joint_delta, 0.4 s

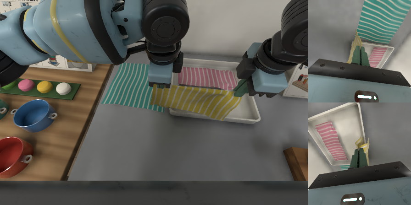R joints 115 55 -76 126 85 -99 -14, 445 -236 178, 18 -3 -98, -98 12 -18, 2. L joints 119 11 -81 101 81 -97 -9, 472 -20 183, 21 -2 -98, 97 -12 22, 2. Torso joints 394. Base. Head 0 55. Camera 191 0 487, 57 0 -82, 0 -100 0

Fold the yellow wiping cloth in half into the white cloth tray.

R485557508455452532395501 L506415486377452528459501 B500500500
